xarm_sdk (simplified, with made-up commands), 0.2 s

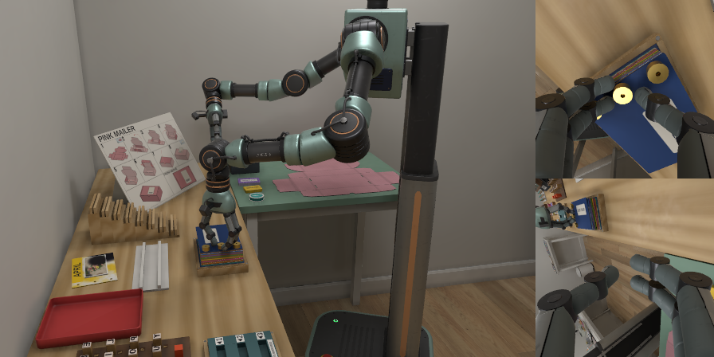R 577 15 215, -31 71 -63, 25 -58 -78, 10, tips 0 -14 146, 12 13 146, -12 13 146. L 387 520 86, 0 0 -100, 98 -20 0, 19, tips 0 19 146, 12 -18 146, -12 -18 146. Base. Camera -32 1619 668, 24 -91 -33, -97 -25 -1
right.set_servo_cartesian([576.8, 14.7, 215.4, -128.9, 0.2, 23.6])
right.set_gripper_position(70)
right.move_thumb(0.0, -14.4, 145.7)
right.move_index(11.5, 13.3, 146.2)
right.move_middle(-11.5, 12.9, 146.2)
left.set_servo_cartesian([387.1, 520.3, 86.5, 179.8, 0.2, 78.6])
left.set_gripper_position(130)
left.move_thumb(0.0, 18.7, 145.7)
left.move_index(11.5, -17.9, 146.4)
left.move_middle(-11.5, -17.5, 146.5)
base.move(0.0, 0.0, 0.0)

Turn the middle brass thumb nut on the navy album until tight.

right.set_servo_cartesian([576.7, 14.5, 215.5, -128.8, 0.3, 23.6])
right.set_gripper_position(67)
right.move_thumb(0.0, -14.4, 145.8)
right.move_index(11.5, 13.0, 146.1)
right.move_middle(-11.5, 12.7, 146.2)
left.set_servo_cartesian([387.3, 519.3, 86.9, 179.9, 0.3, 67.6])
left.set_gripper_position(61)
left.move_thumb(0.0, 12.7, 145.7)
left.move_index(11.5, -13.9, 146.4)
left.move_middle(-11.5, -12.5, 146.5)
base.move(0.0, -0.2, 0.0)
